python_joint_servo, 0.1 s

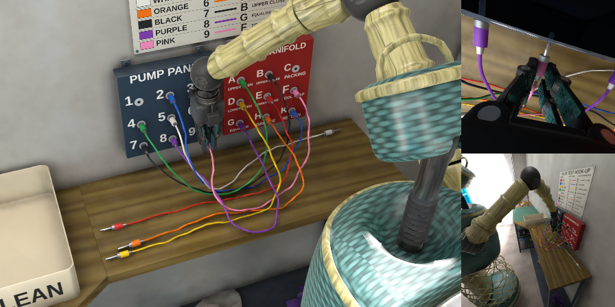R joints 132 4 26 93 -34 -45 48, 808 -45 933, 7 -2 -100, -16 -99 1, 14. Torso joints 589. Base. Camera -369 601 2007, 65 -40 -64, -52 -86 1
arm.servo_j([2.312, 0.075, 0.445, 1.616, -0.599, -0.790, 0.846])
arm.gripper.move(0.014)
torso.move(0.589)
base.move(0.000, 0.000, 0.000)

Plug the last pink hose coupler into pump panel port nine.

arm.servo_j([2.340, 0.035, 0.398, 1.650, -0.648, -0.664, 0.898])
arm.gripper.move(0.000)
